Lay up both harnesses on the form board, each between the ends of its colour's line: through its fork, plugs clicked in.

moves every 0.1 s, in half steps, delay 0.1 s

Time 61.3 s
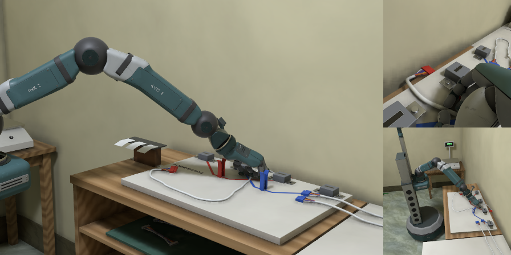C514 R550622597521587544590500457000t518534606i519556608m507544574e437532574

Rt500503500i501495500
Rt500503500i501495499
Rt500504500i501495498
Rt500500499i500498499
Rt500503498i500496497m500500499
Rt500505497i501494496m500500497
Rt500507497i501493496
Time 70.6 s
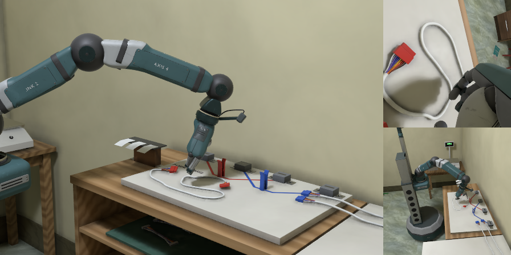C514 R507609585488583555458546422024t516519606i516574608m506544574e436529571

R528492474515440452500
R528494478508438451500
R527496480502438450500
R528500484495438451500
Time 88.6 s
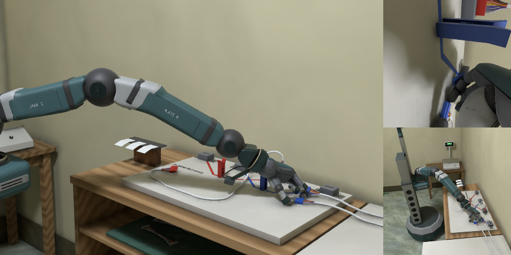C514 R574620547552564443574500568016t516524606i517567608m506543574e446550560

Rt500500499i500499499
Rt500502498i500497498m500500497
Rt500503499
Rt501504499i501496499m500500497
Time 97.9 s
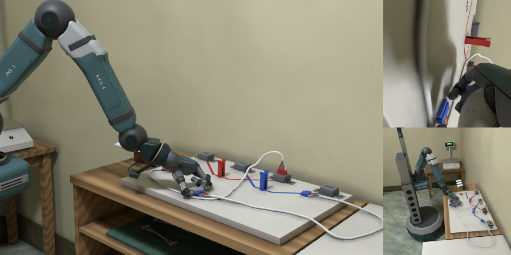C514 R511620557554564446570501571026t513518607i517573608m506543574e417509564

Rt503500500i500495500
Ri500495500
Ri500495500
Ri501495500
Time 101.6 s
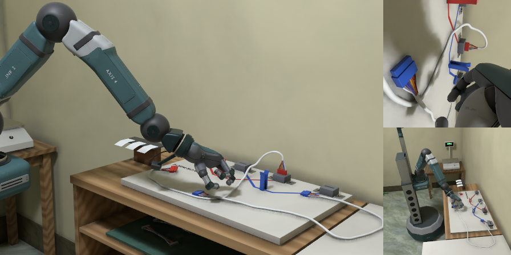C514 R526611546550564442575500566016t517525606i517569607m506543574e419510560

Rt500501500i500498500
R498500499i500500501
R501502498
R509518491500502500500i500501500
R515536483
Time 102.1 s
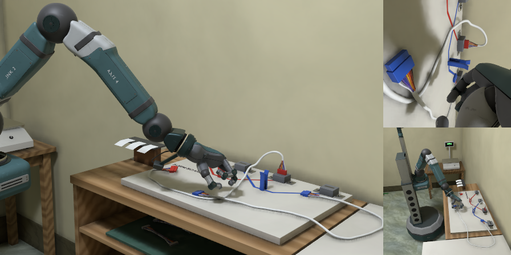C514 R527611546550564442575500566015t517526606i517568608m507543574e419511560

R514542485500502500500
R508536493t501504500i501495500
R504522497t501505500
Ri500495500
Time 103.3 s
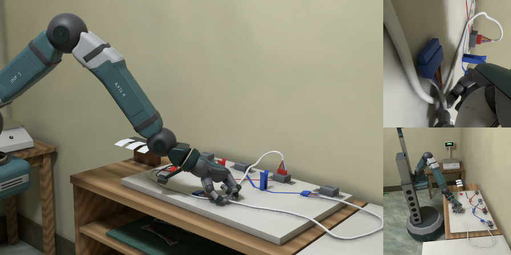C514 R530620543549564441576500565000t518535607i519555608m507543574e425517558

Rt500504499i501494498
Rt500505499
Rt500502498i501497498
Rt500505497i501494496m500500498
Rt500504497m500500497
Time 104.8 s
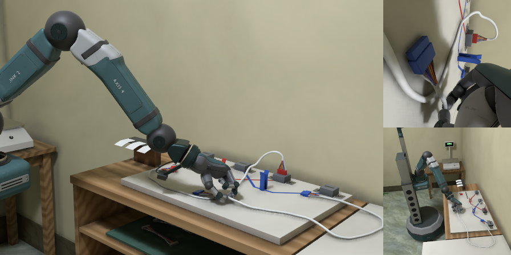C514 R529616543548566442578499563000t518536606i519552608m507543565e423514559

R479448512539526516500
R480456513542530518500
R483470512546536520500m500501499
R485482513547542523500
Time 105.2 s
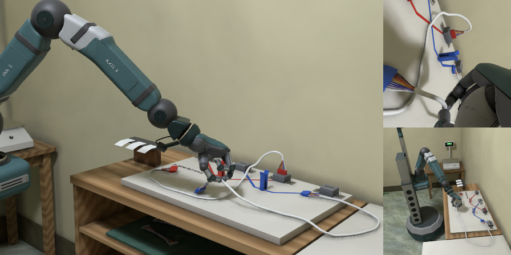C514 R524607546530584456588493547000t518536607i519552608m507544563e415508559

R486488511547546523500t500507496
R487490509546550524500i502492495
R487492509544554524500t500508496
R486494511541556525500
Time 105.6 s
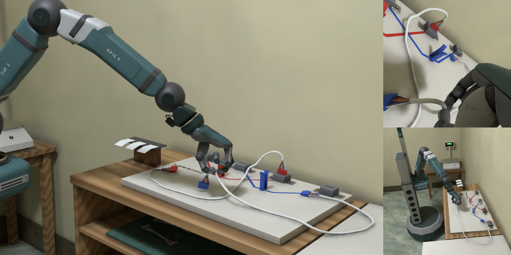C514 R520604550504598482599498513000t518536607i519552608m507545563e414507559

R486494511537556525500
R486494511535558524500
R484496510533560525500
R482496509530560526500i502491495
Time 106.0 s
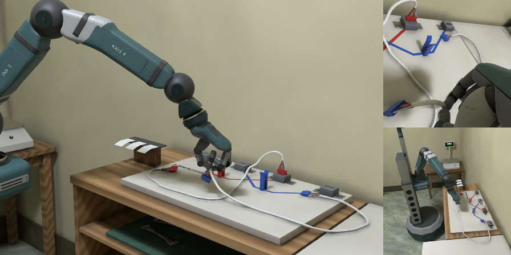C514 R516603553487599510596515478000t518536607i519552608m507545563e416508559

R483498512525560526500t500509496
R483498512524562525500
R482498514519564525500t500509495i502491494
R482498514516564528500
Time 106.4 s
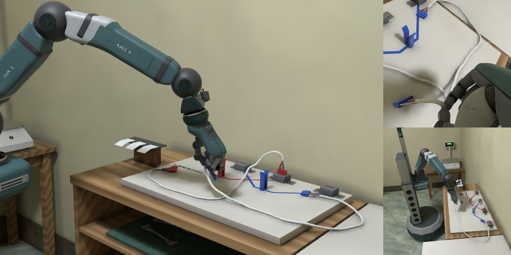C514 R512602557481589541569542441000t518536607i519552608m507545563e418510559

R483500516513564528500
R484502519508564529500t500510495
R484502519504564529500
R483502521501564530500
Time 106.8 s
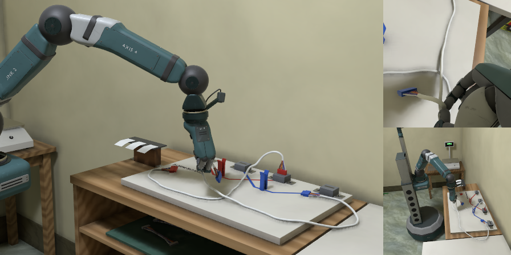C514 R509601561488581558525559423000t518536607i519552608m507545563e421512559

R485502522497564530500
R487502523492562530500
R488502525488560530500
R488504525485560531500
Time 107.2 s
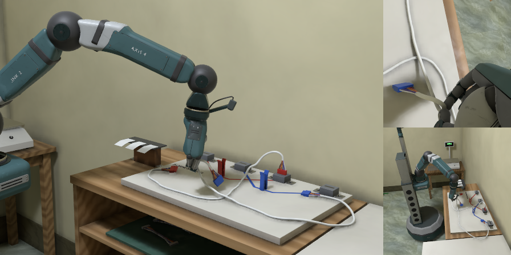C514 R506602566499580559474557422000t518536607i519552608m507545563e425516562

R488504525481558531500
R489504528477556529500
R491508531474550525500
R492514534473544523500
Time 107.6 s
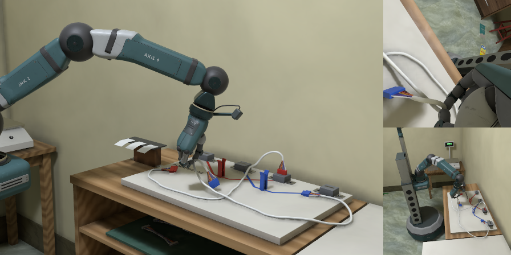C514 R503603571504588547432536437000t518536607i519552608m507545563e432523566

R496524540474534521500
R499530544476526517500
R500534547478520514500
R501534545481514511500
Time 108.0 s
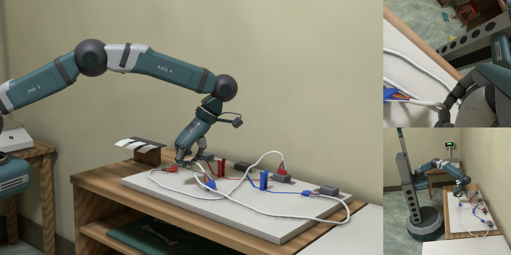C514 R502608579500596528413514453000t518536607i519552608m507545563e438534572

R503536535488508507500
R503536526494502504500
R502536519
R503534517500498500500
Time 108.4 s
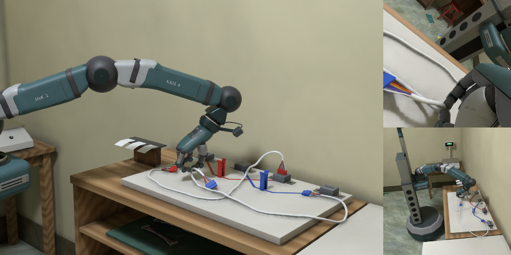C514 R502615587496598518409504459000t518536607i519552608m507545563e443545578

R502522510
hold
hold
hold
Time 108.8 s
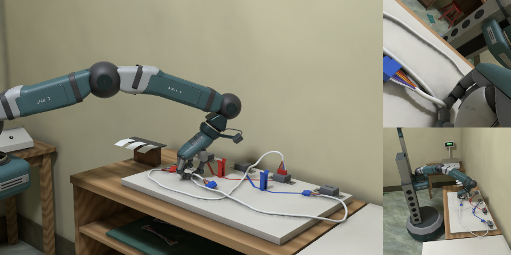C514 R503620590495598518409503458000t518536606i519552608m507545563e444548579

hold
R505484503501498498500
R511470505
R517472511504494497500
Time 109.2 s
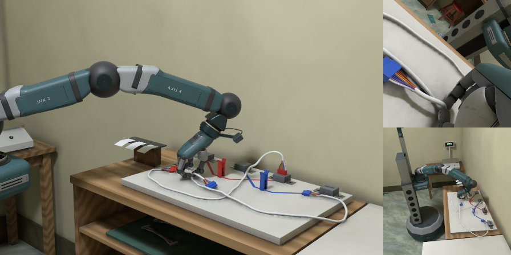C514 R503620590496598518409504458000t518536606i519552608m507545563e444548579

R522486515507488495500
R522500515511486492500
R517512511508488493500
R511522505504494495500
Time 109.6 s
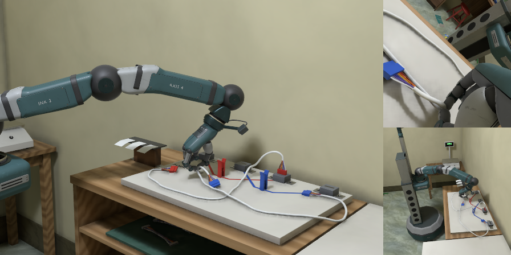C514 R507615593498597523413510451000t518536606i519552608m507545563e444550580

R502528501t500509495
R498520499t500505497i501497496m500500502
Rt499496499i499508499m499499507
Rt499491501i498515500
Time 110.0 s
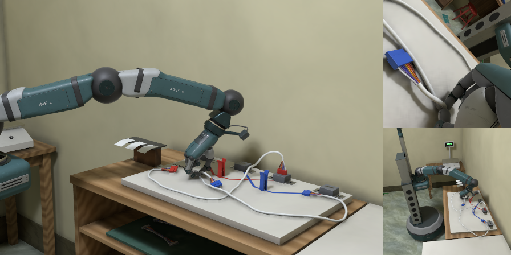C514 R508620594499597525415512449000t518536606i519552608m507545563e445552581

Rt499489502i498515500m500499508
hold
Rt500497500i500503500m500499504
Rm500500502
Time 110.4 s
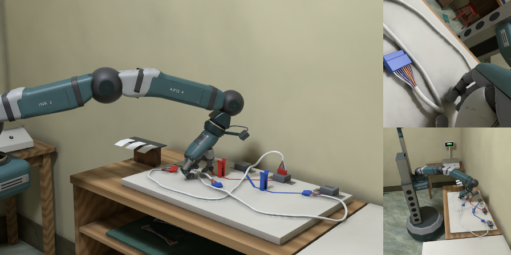C514 R508620593499597525415512449013t517527607i517567607m506544572e445552581

hold
hold
R493474497502500496500
R486448493503498493500t499494500i499506500
R483428481513484486500
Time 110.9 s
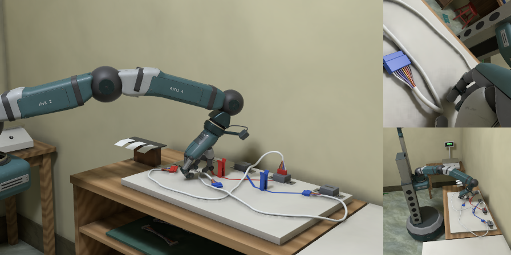C514 R508620593499597525415512449015t518526607i517568608m506544574e444549580

R486424469525468481500
R488416456532454475500
R487414449532444471500
R488418447527440467500
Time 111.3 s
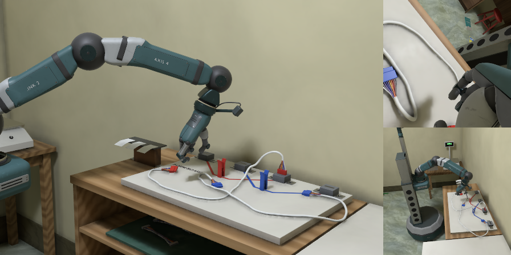C514 R506604589506592538426529439024t517520607i517574608m506544574e433526574

R489426450521438466500
R488438452515436465500
R487452454510436465500
R484462455503438466500
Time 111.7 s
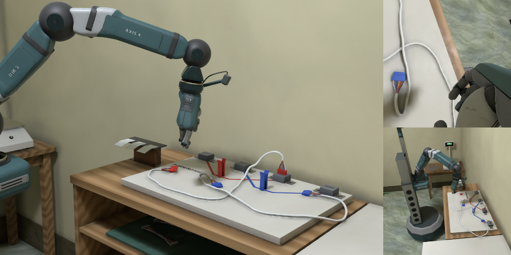C514 R503586577505581558476558422024t517520607i516574608m506544574e416508566

R484470455497438465500
R484472455491438464500
R484472455486440464500
R484472455481440466500
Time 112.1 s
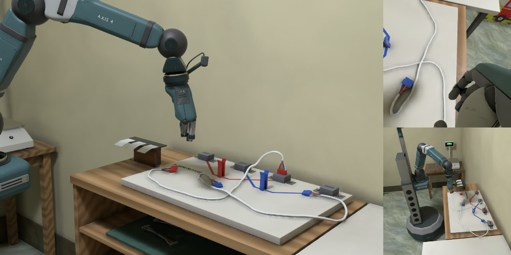C514 R499579567498582558528556422024t517520607i516574608m506544574e402499562

R483472456475440465500
R483470456470440465500
R481470457465442467500
R481472457459444469500
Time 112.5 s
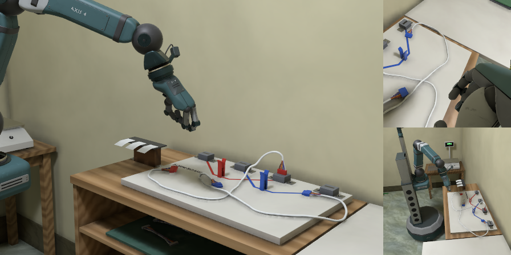C514 R495573557498591541572529437024t517520607i516574608m506544574e388494561

R482472460456446472500
R480472459451450472500
R481476462450456474500
R487486476468472484500
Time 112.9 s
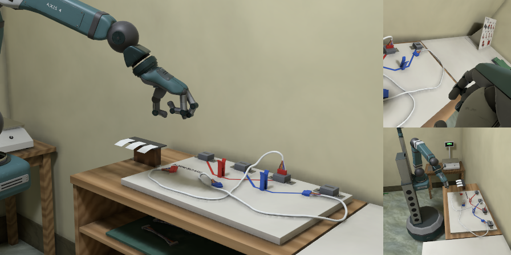C514 R492567547509599510595495468024t517520607i516574608m506544574e375491562

hold
hold
hold
R500498500500500500500
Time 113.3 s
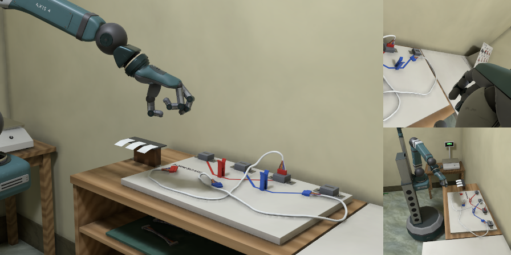C514 R491565544515599497597484481024t517520607i516574608m506544574e371491563

B499500505
R500500500 B498500515
B497500527
R499500502 B495500537
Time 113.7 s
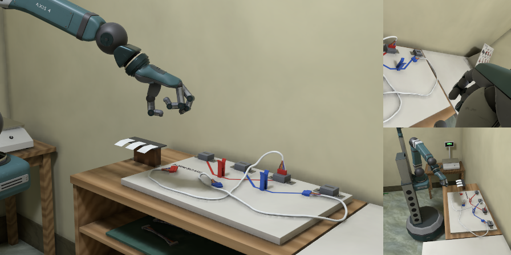C514 R490565546515599497597484483024t517520607i516574608m506544574e371491563

B493500546
B492500555
B492500562
R499500502 B491499568
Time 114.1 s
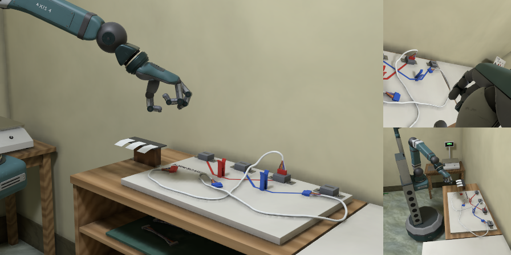C514 R489565561516599500599484496024t517520607i516574608m506544574e368491562

B490499574
B489499578
B489499579
R501500503 B489499579
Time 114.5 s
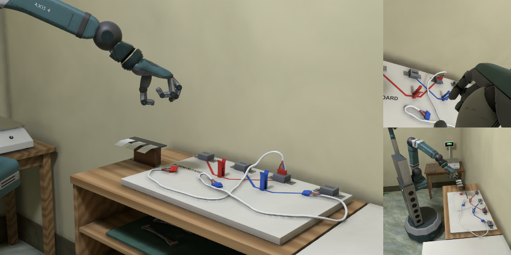C514 R481565586515599503597484518024t517520607i516574608m506544574e363491560

B490499579
B490499577
R500500500 B490499573
B490499568
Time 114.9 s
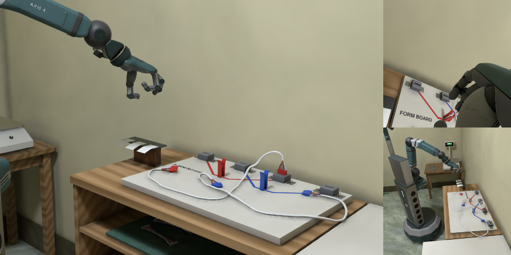C514 R468565610514599506590484540024t517520607i516574608m506544574e359491558

B491499561
B493499554
R500500500 B494499544
B495500535
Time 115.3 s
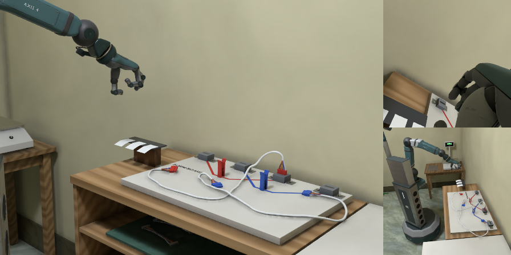C514 R453565626513599509581484556024t517520607i516574608m506544574e356491554

B497500525
R500500500 B498500515
R502500501 B502500506
B513500503
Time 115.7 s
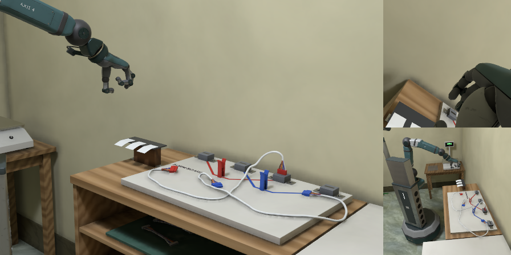C514 R446565632512599510576484563024t517520607i516574608m506544574e355491553

B525500504
B529500506
B521500506
hold
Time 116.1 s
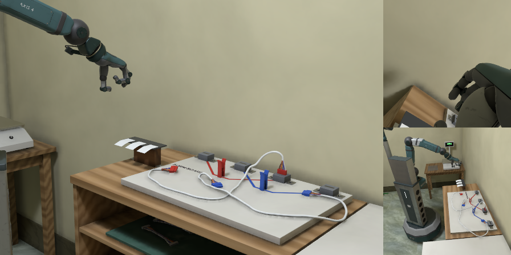C514 R443565642512599510576484563024t517520607i516574608m506544574e352491561

B501500501
hold
B502500499
B504500500
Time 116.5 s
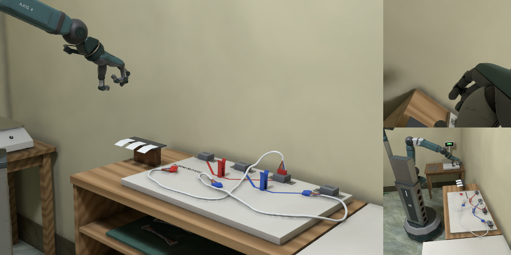C514 R441565644512599510575484564024t517520607i516574608m506544574e351491563

B505500500
B506500501
B506500501
B507500502
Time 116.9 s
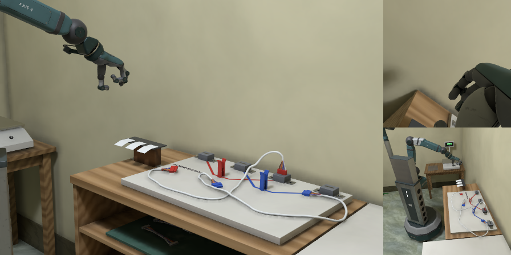C514 R440565646512599510575484564024t517520607i516574608m506544574e351491565

B508500502
B508500502
B509500502
B509500502
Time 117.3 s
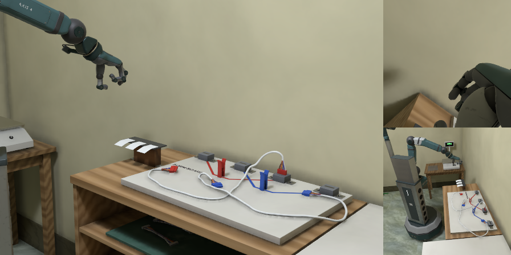C514 R439565649512599510575484564024t517520607i516574608m506544574e349491568

B510500502
B510500502
B511500502
B511500502
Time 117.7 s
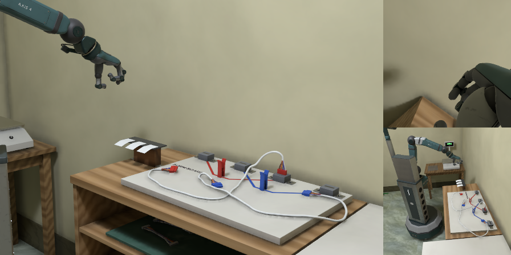C514 R437565654512599510575484565024t517520607i516574608m506544574e348491572

B511500502
B511500503
B510500503
B510500502
